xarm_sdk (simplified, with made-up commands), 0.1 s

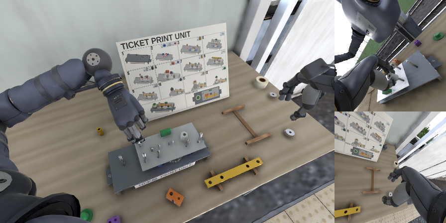R 510 -200 1052, 0 0 -100, 98 18 0, 54, tips 15 12 124, 24 81 125, 6 81 125, -10 40 66, -21 39 59. L 340 184 971, 0 -34 -94, 72 66 -24, 14, tips 15 -29 125, 24 -58 126, 6 -59 125, -10 -43 56, -22 -42 51. Base. Head 18 50. Camera 135 24 1378, 60 20 -77, 31 -95 0
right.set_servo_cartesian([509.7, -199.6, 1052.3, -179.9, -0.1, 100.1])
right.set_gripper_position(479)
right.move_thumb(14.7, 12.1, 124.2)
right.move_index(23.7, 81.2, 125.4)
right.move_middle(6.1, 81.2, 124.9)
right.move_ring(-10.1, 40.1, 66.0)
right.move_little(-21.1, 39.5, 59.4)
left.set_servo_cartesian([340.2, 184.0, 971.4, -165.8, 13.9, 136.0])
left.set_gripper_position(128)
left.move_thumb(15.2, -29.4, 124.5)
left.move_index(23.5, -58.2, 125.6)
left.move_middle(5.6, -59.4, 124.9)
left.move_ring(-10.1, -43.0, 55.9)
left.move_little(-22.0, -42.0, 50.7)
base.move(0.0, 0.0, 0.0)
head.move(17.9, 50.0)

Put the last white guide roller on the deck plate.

right.set_servo_cartesian([509.7, -199.5, 1052.3, -179.9, -0.1, 100.1])
right.set_gripper_position(477)
right.move_thumb(14.7, 12.2, 124.2)
right.move_index(23.7, 81.4, 125.4)
right.move_middle(6.1, 81.4, 124.9)
right.move_ring(-10.2, 40.3, 65.2)
right.move_little(-20.8, 39.5, 59.6)
left.set_servo_cartesian([339.9, 183.6, 970.9, -166.9, 13.9, 135.7])
left.set_gripper_position(5)
left.move_thumb(15.2, -41.8, 121.4)
left.move_index(22.6, -53.2, 124.1)
left.move_middle(5.5, -52.5, 122.0)
left.move_ring(-10.3, -43.3, 55.8)
left.move_little(-21.6, -42.0, 50.6)
